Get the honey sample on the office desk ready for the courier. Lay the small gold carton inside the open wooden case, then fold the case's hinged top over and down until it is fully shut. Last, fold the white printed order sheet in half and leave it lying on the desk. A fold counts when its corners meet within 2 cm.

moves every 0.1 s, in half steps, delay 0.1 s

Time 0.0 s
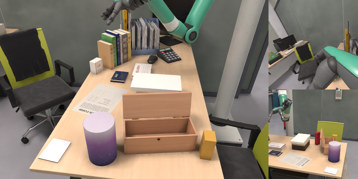C533 R464577545428566478470499595119t521486652i530630654m506630655

hold
R504500494502498500500t500506501i500494501m500494500
R511502484504494500500t500511501i500489501m500488500
R523506467508486502500t500511501i500488501m500488500
R534510449510480504500t500512500i500489500m500488500
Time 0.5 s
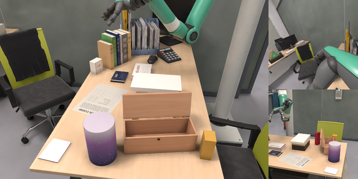C533 R467578541429567477465496594102t522497653i530619655m506620654

R544514435514476504500i500494500m500494500
R552514424516472503500t500509501i500496500
R553514420518468503500t500502500i500499500m500498500
R553514420518468503500t500503500i500496500m500495500
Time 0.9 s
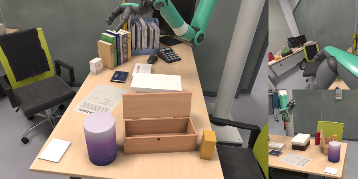C533 R478581525433568471447483583086t522506654i530612655m506613654

R553514420516468503500m500495500
R553514418516468503500t500503500i500498500m500498500
R553516418516468501500t500516500i500491500m500495500
R553516418516468501500t500499500i500499500m500499500
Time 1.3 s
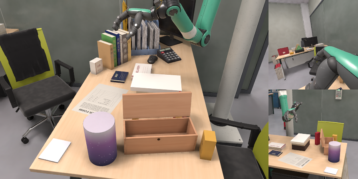C533 R490585507439571465430472566076t522511654i530607655m506609655

R553514418516468503500t500496500
R551514418516468503500
R551516420516468501500
R551516420516468501500
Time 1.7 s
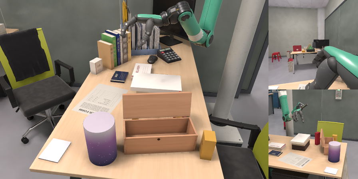C533 R503588489445574461418462543080t521508654i530608655m506608654

R553518420516468501500
R553518420516468503500
R551518420516468503500
R551518422516468501500
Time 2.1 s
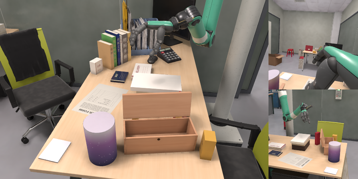C533 R515592471453578459412456517080t521508654i530608655m506608654

R552520424516468501500
R552522424514468502500
R552524424516468503500
R552524426516468503500
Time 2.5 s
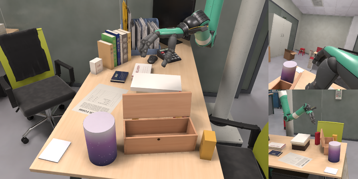C533 R527597455460582460412453490080t521508654i530608655m506608654

R550526428516468501500
R550526430516468501500
R550528430514468502500
R550532432514468504500
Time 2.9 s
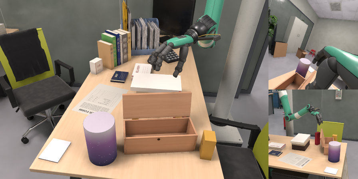C533 R539604439467587462419454464080t521508654i530608655m506608654

R550534434516468503500
R552536436516468501500
R550538438516466501500
R550538442514466504500
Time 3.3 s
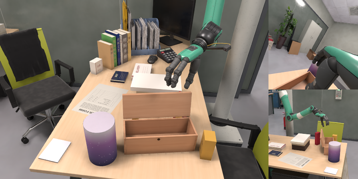C533 R551612425473590466432458440080t521508654i530608655m506608654

R550542444514468504500
R548544444516468503500
R548546446516468503500
R548548450516468503500
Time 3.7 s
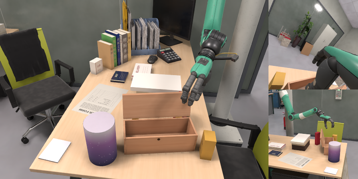C533 R562622414477593472451464421080t521508654i530608655m506608654

R549552454516468503500
R547554456514470504500
R547556460514470504500
R545552463514472504500
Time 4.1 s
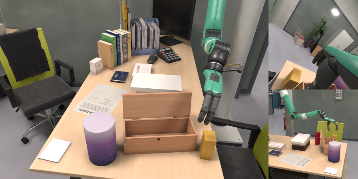C533 R574634404479595479472473408080t521508654i530608655m506608654

R533544473512478502500
R521530481506484502500
R512516490502490500500
hold
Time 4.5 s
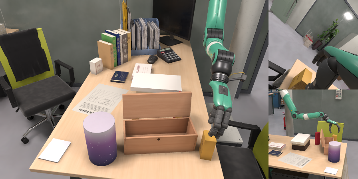C533 R579641400480596482485479403080t521508654i530608655m506608654

hold
hold
R500502500
R500514500500500502500
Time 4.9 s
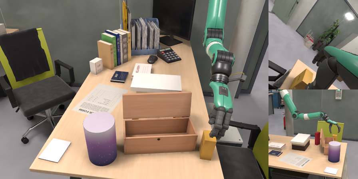C533 R579641400480596482485479403080t521508654i530608655m506608654

R498528500500500504500t500501500i500499500m500497500
R496538498498500504500t500503500i500496500m500496500
R498542498498500504500m500496500
R498540498t500503500
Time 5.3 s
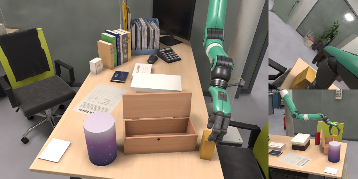C533 R579649400478596481485478404075t522510654i530605655m506605655

R498534498t500500499i500500499
R498528498t500504500i500498500m500498500
R498524500t500499500i500500499m500499500
R498516500t500501500i500499500
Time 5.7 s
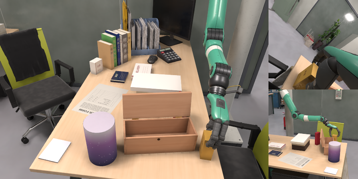C533 R578656399477596481486478404071t522512653i530603654m506603655

Rm500501500
hold
Rt500502500i500497500m500497500
Rt500505500i500495500m500495500
Ri500495500m500495500
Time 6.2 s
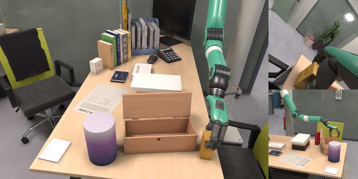C533 R578657399477596481486478404067t522514653i530601654m506601655

Rt500505500i500495500m500495500
Rt500504500i500495500m500495500
Rt499504500i500495500m500495500
Rt500499500i500500501m500499500
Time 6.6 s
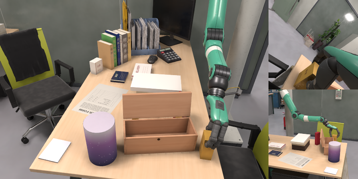C533 R578656399477596481486478404058t522517653i530595654m506595655

Rt500503500i500499500
Rt500507499i500497499m500499499
Rt501510499i500495499m500497499
hold
Rt500509499i500494499m500495499
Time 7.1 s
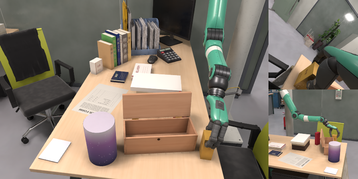C533 R578657399477596481486478404056t522519653i530595654m506595654

Rt500509499
hold
Ri500494500
R500496500
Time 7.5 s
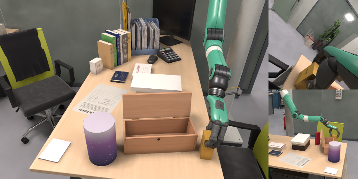C533 R578657399477596481486478404055t522519653i530594654m506594654

R502484500
R504470502502496502500
R514454506506486504500
R520442509512478506500
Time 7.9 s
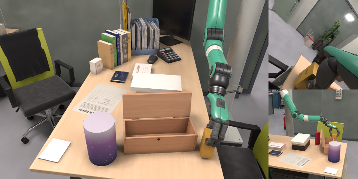C533 R579652400477596482488479403055t522519653i530594655m506594654

R520438511514472508500
R516440511516470507500
R510446512516470509500
R506450512516470509500
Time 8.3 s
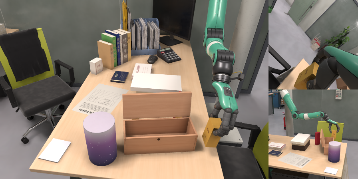C533 R583639402474596487510489401055t522519653i530594655m506594654

R498456512516470509500
R492460510516468509500
R486464510516468509500
R480468511514470510500
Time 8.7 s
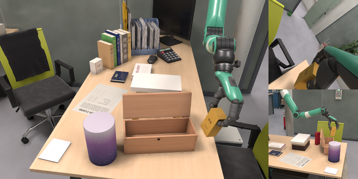C533 R582630405469595490533502406055t522519653i530594655m506594654

R476474511514470510500
R472478511516470511500
R468482509514472512500
R464486509514472512500
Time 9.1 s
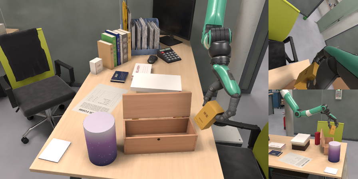C533 R576624408462592493553515417055t522519653i530594655m506594654

R460488511514470512500
R458490511514470512500
R456496511514470514500
R454498509514470514500
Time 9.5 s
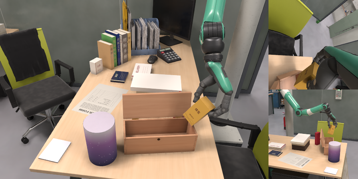C533 R567622410456589493569529433055t522519653i530594655m506594654

R452502510514472512500
R450504512514472512500
R446506512514470514500
R446508510512470514500
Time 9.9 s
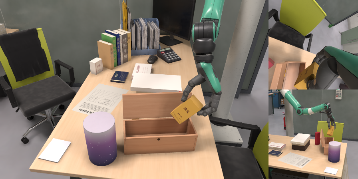C533 R556623412449585491578542454055t522519653i530594655m506594654

R446510510512472514500
R444512512514472514500
R444516512514470514500
R444516512514472514500t501510499m500497500
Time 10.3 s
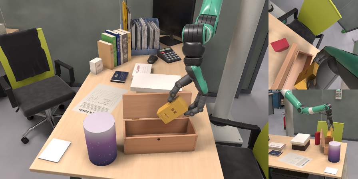C533 R544625414443581487581554477055t522519653i530594655m506594654

R444518512512472514500
R448518510512474512500
R462516509510480510500
R474508505506486506500
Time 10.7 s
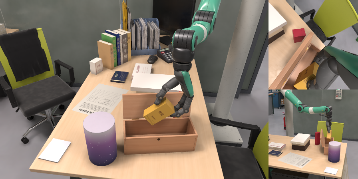C533 R532630416439577483578562500055t522519653i530594655m506595655

hold
R496500500
hold
R500498500500500502500
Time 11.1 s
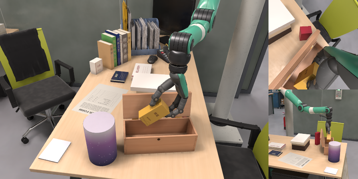C533 R529630417438576481577564504055t522519653i530594655m506595655

hold
hold
R502514500500500502500
R502532498498498506500
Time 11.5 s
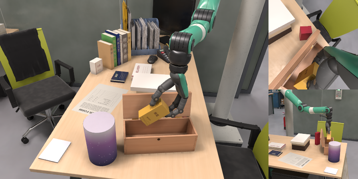C533 R529631417437575481576565505055t522519653i530594655m506594655

R504552498498498512500
R506566498499498516500
R508570498501498516500
R508566498500498512500
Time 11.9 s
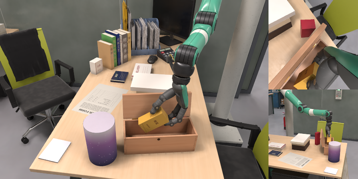C533 R530644416430569480569572505055t522519653i530594655m506595655

R506556500498498508500
R506546500498500506500
R506540500500500504500
R504534500500498504500
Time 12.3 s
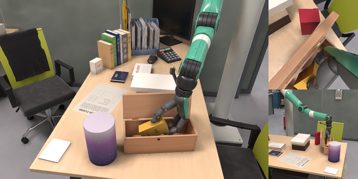C533 R531655416427565480565576505055t522519653i530594655m506595655

R502530502500500504500
R502528500498500502500t501508499i500496499
R502516498t500503500i500499500m500499500
R500504500498500496500t500499500i500501500m500501500
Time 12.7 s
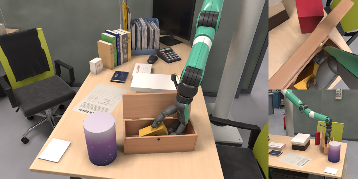C533 R531661416425563479564577505056t522519653i530594654m506595655

R500498498498500494500t500499500i500501500m500502500
R500500500498500494500m500501500
R500502500496500494500t500499500i500501500
R500502500496500492500t500497500i500503500m500502500
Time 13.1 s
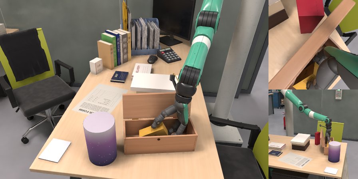C533 R532661415428566478567574503059t522517653i530596655m506596655

R500504500498500492500t500492500i500509500m500509500
R500504500498500494500t500497500i500504500m500504500
R500502500498500494500t500494500i500506500m500507500
R500502500496500494500t500499500i500502500m500502500
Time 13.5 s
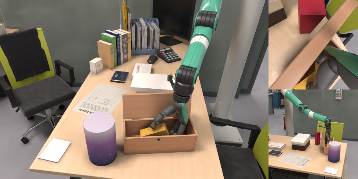C533 R532662415431569477570571502071t522511653i530602655m506603655

R500504500496500494500t500493500i500508500m500508500
R500504500498500494500t500499500i500503500m500502500
R498502498498500494500t500494500i500507500m500506500
R500504500498500494500t500498500i500502500m500502500
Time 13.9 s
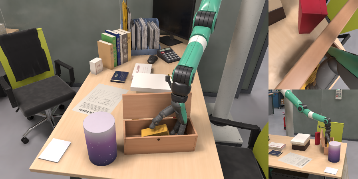C533 R532663415434571475574568500081t522507653i530608655m506608655

R504502500498500496500t500493500i500507500m500508500
R510500500498500498500t500498500i500502500m500503500
R514498502t500494500i500507500m500507500
R516498501t500497500i500503500m500503500
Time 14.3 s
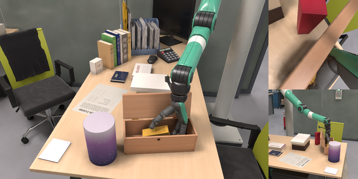C533 R534663415436572474575566499093t521502653i530614655m506615655

R516498501t500494500i500506500m500506500
R514496500
R508498500
hold
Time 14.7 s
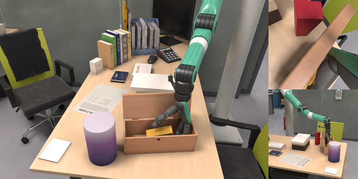C533 R537663415436572474575566499104t521496653i530620655m506620655

hold
R500484500
R500466500
R500446500
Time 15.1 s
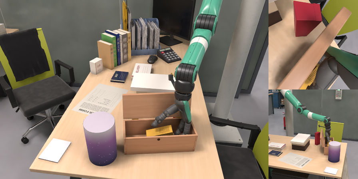C533 R537659415436572474575566499105t521496653i530620655m506620655

R500434500t500503500i500498500m500498500
R500428502t500508500i500492500m500493500
R500426502t500512500i500489500m500489500
R504428506496506496500t500511500i500489500m500489500
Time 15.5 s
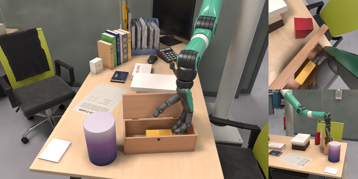C533 R537644416436572474575566499090t522503653i530613655m506614655

R510434510490514492500t500511500i500489500m500489500
R515450516486520488500t500511500i500489500m500488500
R519464519484524487500t500510500i500489500m500488500
R521472523484526487500t500509500i500488500m500487500
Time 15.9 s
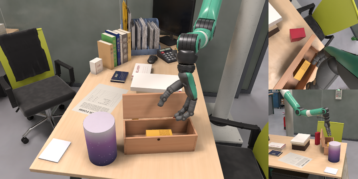C533 R540632419439575475579559482062t522516653i530599655m506599655

R523472521481526485500t500509500i500488500m500487500
R521474521481526485500t500509500i500494500m500494500
R521476523481526485500t500509500i500494500m500495500
R521478523479526485500t500501499i500496499m500497499
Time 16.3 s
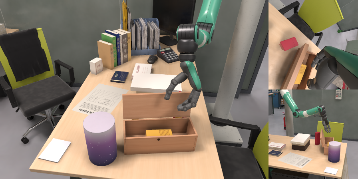C533 R545626424443578476579545459041t522527653i530588655m506588655

R521478523480526487500t500500499i500497500
R521482523482524487500t499500500i500499500
R521484523481524485500t500505500i500498500m500499500
R519486523481526485500t500501500i500501500m500501500
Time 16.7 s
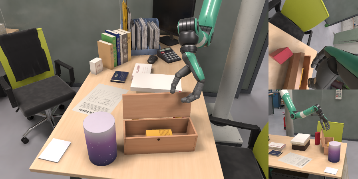C533 R550622429447581474574529439036t521529653i530585655m506585654

R521488523481526485500t500501500i500499500m500500501
R521490523481524485500i500501500m500501500
R521492525480524487500t500501500
R521494525480524487500
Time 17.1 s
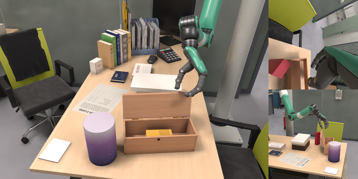C533 R555619434451583472562511422036t521530653i530585655m506586654

R521498525481524485500
R519502523481524485500
R519504523482524487500
R515504522486518488500
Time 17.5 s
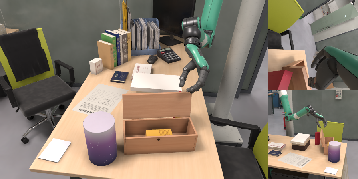C533 R559619440455584469547492412036t521530653i530585655m506586654

R510502514490512492500
R504502506494506496500
R502500502
hold
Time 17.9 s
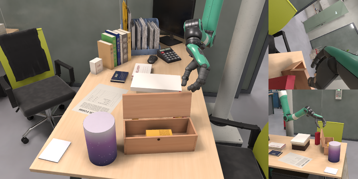C533 R561619442457584467541486410036t521530653i530585655m506586654

hold
R498514498
R494530496
R492540494
R490540490
